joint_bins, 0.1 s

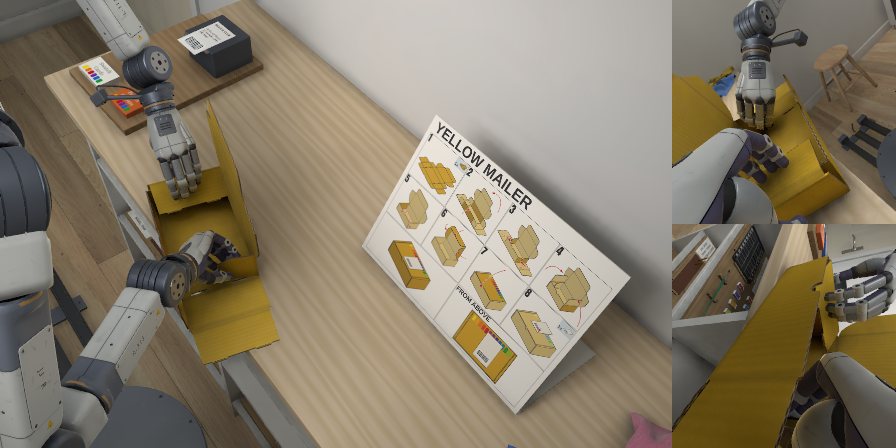R joints -22 21 -32 114 -2 -31 -42, 353 -82 882, 60 -18 -78, 32 95 3, 0, tips 13 35 123, 21 47 125, 4 46 125, -13 45 120, -27 48 109. L joints 87 38 -145 98 -2 25 50, 373 136 926, -4 -15 -99, 24 96 -16, 54, tips 15 -20 124, 21 -87 125, 4 -91 125, -13 -85 122, -27 -80 110. Torso joints 899. Base. Camera 73 -798 1907, 38 51 -77, 80 -60 0

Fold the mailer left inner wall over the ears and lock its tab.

128 128 128 128 128 128 128 0 128 128 128 128 128 128 128 128 128 128 128 128 128 128 128 127 128 130 129 122 126 134 116 128 130 128 128 129 128 128 130 128 128 128 128 128 128 128 128 128 128 128
